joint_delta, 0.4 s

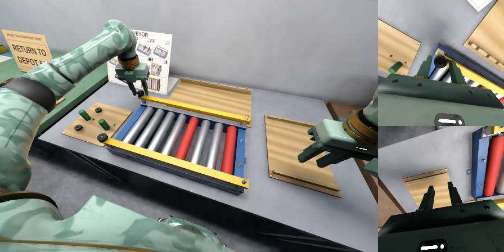R joints 142 55 -126 130 132 -90 92, 400 -243 157, 1 -1 -100, 0 100 -1, 33. L joints 83 53 -60 86 124 -130 -87, 559 368 118, 1 1 -100, 30 -95 -1, 43. Torso joints 247. Base. Head 17 52. Camera 178 23 466, 59 18 -78, 30 -95 0

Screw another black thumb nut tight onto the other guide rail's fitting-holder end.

L563516403497508565983500 B500500500 E499500
